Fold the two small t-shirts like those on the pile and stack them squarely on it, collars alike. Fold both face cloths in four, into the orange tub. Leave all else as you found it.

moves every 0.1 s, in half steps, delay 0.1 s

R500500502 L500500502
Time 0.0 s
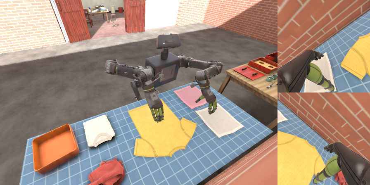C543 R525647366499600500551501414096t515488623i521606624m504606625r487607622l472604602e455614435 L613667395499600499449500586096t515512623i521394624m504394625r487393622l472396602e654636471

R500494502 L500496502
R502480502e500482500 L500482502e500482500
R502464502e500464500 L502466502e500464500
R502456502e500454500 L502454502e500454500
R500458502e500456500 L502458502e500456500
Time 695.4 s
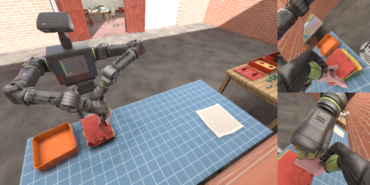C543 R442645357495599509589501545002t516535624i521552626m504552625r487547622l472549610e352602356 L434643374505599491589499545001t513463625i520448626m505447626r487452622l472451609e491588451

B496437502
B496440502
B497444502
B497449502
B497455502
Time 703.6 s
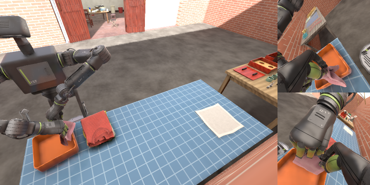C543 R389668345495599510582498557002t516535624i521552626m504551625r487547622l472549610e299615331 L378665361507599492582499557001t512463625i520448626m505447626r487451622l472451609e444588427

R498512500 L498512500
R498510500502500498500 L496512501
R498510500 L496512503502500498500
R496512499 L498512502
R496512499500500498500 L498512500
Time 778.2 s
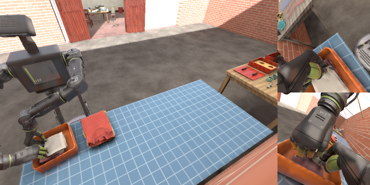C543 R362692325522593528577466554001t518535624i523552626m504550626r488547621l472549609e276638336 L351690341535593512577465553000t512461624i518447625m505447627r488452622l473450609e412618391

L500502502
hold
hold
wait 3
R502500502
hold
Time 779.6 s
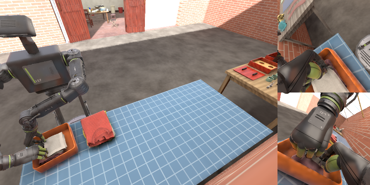C543 R362692325522593528577466554002t518536624i523554627m504552625r487551622l472552609e275638336 L351690341533594511578466553000t513461624i521446625m504445627r487449622l472447609e412621392

R496502503t497493500i498510498m500511500 L498502500t503510501i500490500m500491499r501493499l500493500e503520504
Rt498493500i498508498m500508499r500505499l500507500 Lt502509501m500495500r501496499l500493500e503522506
R498496500t499497500i499503500m500503500l501504500 L498498500498498502500t501503500i500498500l501495500
R496496499500500502500i500500501m500499500r500501500 L496496499496498503500i500501500e503514504
R493494497498500502500t500501500 L495494497496500503500t500499500e503518506
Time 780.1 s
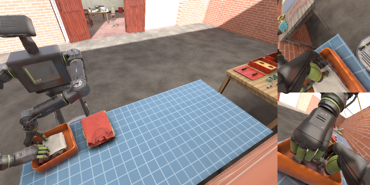C543 R361692325522593528577466554021t514529624i521565625m504565625r487564621l472565609e275638336 L350690340531595510578469554020t516471624i521436625m504436625r488437622l472435609e413626393

R494492499498500502500i500498500m500499500 L496492499497500505500e503514504
R496488499498500502500 L496488499497500505500m500501500e505506503
R496484499497500505500 L494484499497500505500
R494482499497500505500 L496482499497500505500
R496480499497500505500 L496480501495500507500
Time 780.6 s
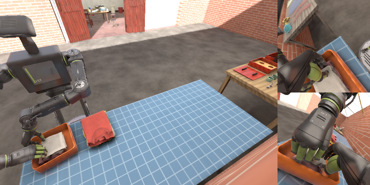C543 R359689323519595526578469554018t515530624i521563625m504563625r487564622l473566609e273635335 L348687339528596507579473555018t516470624i521437625m504437625r488437622l473434609e414627394

R502472500495500509500 L499472504494500511500
R506464501492500512500 L501464508490500514500
R508460501490500514500 L502460510488500514500
R506464501492500513500e509464490 L502464510490500514500
R504476501495500507500 L501478506495500509500
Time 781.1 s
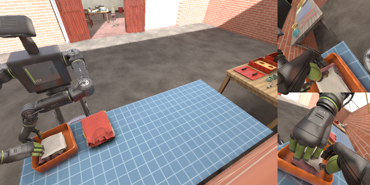C543 R360680322510597520581480556018t515530624i521563625m504563625r487564622l473566609e274628333 L348678340517599499581487557018t516470624i521437625m504437625r488437622l473434609e422626398

hold
hold
hold
R502478488494508503500t500494500i500507500m500506500r500506500l500507500 L515486518499494506500t499506500i500493500m500494500r500493500l500494500
R501456471489514508500t500489500i500511500m500511500r500510500l500510500 L532470531496488511500t499511500i500489500m500489500r500488500l500490500
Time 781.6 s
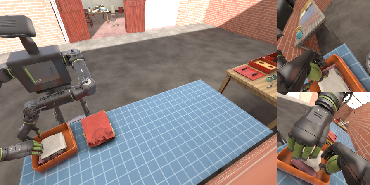C543 R360678322508598518581483555018t515530624i521563625m504564625r487564622l473566609e274626333 L348676341514599498581490557018t516470624i521437625m504437625r488436622l473434609e424626399

R501446467488518510500r500510500l500510500 L542462536496484513500r500491500l500491500
R499452472488520510500 L542464534496484511500t500506500r500495500
R496464476489522508500 L539470530497482509500l500498500
R495476481491524508500 L537476526501480506500
R492486487493526507500e482474501 L536484522503478504500e531488529
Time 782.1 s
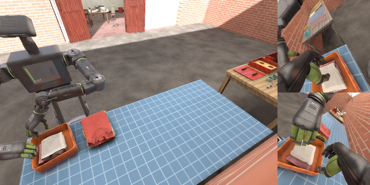C543 R360666313502600507591495540040t514519624i521574625m504574625r487575622l473577609e272617332 L358667349504600496572500569040t515481624i521426625m504426625r488426622l473423609e438625410

R492488487493528507500 L538488520502476502500e527486526
R492490489493530507500 L537492518504474501500
R490492489495532507500 L539492516506472501500
R490492491497534507500 L540492512506472499500
R492492491497536507500 L540494510506470499500
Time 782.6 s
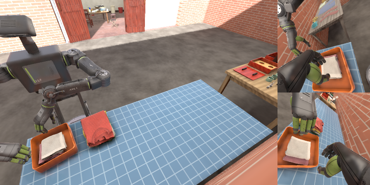C543 R357663309496600501599504513040t514519624i521574625m504574625r487575622l473577609e267612333 L369663354503600500553498585040t515481624i521426625m504426625r488425622l473423609e444622417

R493494493497536507500 L538496508506468499500
R493496495497536507500 L537496506506468499500
R495494497499536504500 L535494500506468499500
R498496498500536502500e492482503 L534494498506468499500
R498496500500536500500 L532496497504468499500
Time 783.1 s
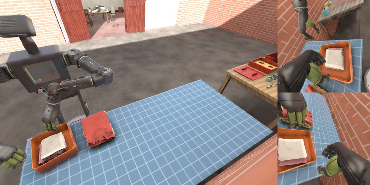C543 R355661307492600502597509479040t514519624i521574625m504574625r487575622l473577609e264607334 L379662355502600507526493596040t515481624i521426625m504426625r488425622l473423609e446621420

R501494504500538500500 L528496495502468500500e505490503
R503494508500536500500 L527496491500468500500e500486498
R504496510500534500500 L527496489500470500500e497494496
R504498512500534500500 L526496486500470500500e495498493
R506494511500534500500 L526496484500470500500e497494494
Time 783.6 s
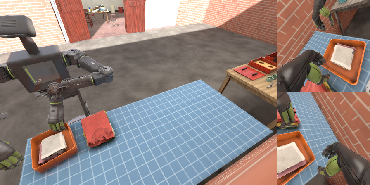C543 R356660308493600505585509448040t514519624i521574625m504574625r487575622l473577609e264604334 L387660352499600509496491600040t515481624i521426625m504426625r488425622l473423609e447619419

R506496513500534500500 L527496481500472498500
R509496515500532500500 L527496477500474498500
R509500517500530500500 L524498476500474500500
R509498517500528500500 L524498476500476500500
R509498519500528500500 L522498474500478498500
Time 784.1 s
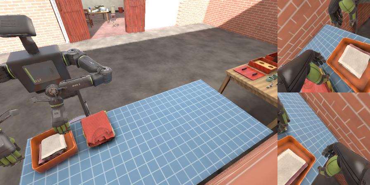C543 R358659312494600506566509425040t514519624i521574625m504574625r487575622l473577609e268602333 L394659346497600509471491595040t515481624i521426625m504426625r488425622l473423609e445618417

R509498519500526500500 L520498474500478498500
R509500519500524500500 L518498477498478500500
R509500517500520500500 L517498479498482500500
R506500511500512500500 L510498488500490500500
hold
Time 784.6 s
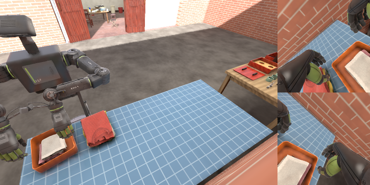C543 R360658316496600508548509413040t514519624i521574625m504574625r487575622l473577609e273601332 L399659339495600508453491588040t515481624i521426625m504426625r488425622l473423609e442617413

R498500502
L498502502
hold
hold
R493490505498500500500t501488500i500512500m500512500r500512500l500511500 L500488510498500498500t500512500i500488500m500488500r500488500l500489500
R483478509t501476500i500524500m500519501r500518501l500519497 L501476518t500524500i500476500m500481501r500476500l500481497
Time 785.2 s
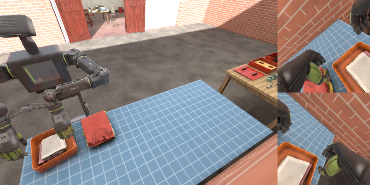C543 R360658316496600507548508412045t515517624i521577626m504577625r487578622l473580610e273601332 L399658340496600507453492588045t515483624i521423625m504423625r488423622l473420610e442617414

R478468512498500498500t501471499i500526500m500526501r500525500l500521494 L502468524496498499500t501528499i500471499m500475501r500476500l500479494
R476466512495500497500m500521499r500518499l500515494e469484509 L503468528496500499500t501520498m500479499r500483499
R474464512i500508499m500513499r500511499l499509495e471480511 L505464530497500496500t500510498r500490499l500492496
R472462515496500499500i500504499r500506499 L505460530497500496500m500494499r500494499
R472460515496500499500 L503460530496500499500e512474514
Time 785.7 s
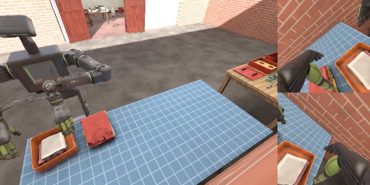C543 R353648319498600504548504412096t516488623i521604625m504606625r487605622l472601604e265596335 L400648346498600504452496588096t515512623i521394624m504395625r488395622l473398603e446613417

R474460512496500499500 L503460530496500499500
R474462512498500498500 L503462530r500499500
R476466512498500498500 L503466528498500498500
R478470512496500499500 L502470524497500496500
R481472509 L503474520
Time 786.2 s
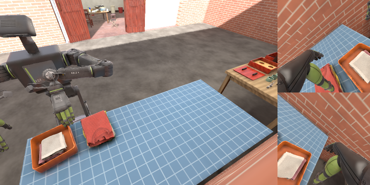C543 R347638321500600500548500412096t516488623i521604625m504606625r487606621l472601604e258594338 L401638353500600500452500588096t515513623i521394624m504394625r488393621l473397603e448607421

R489484506 L500484512498500498500
hold
L500500502
hold
hold
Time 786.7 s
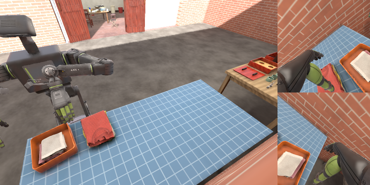C543 R345636322500600500548500412096t516488623i521604625m504606625r487606621l472601604e257593338 L401636355501600500452501588096t515513623i521394624m504394625r488393621l473397603e449606422

hold
hold
hold
hold
hold
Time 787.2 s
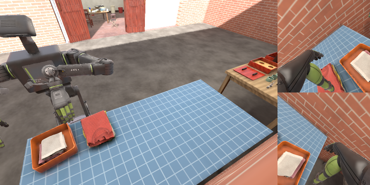C543 R345636322500600500548500412096t516488623i521604625m504606625r487606621l472601604e257593338 L401636355501600500452501588096t515513623i521394624m504394625r488393621l473397603e449606422

hold
hold
hold
hold
hold
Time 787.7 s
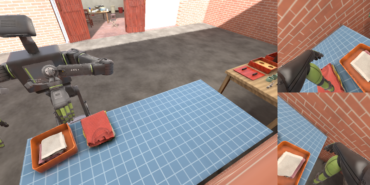C543 R345636322500600500548500412096t516488623i521604625m504606625r487606621l472601604e257593338 L401636355501600500452501588096t515513623i521394624m504394625r488393621l473397603e449606422

done
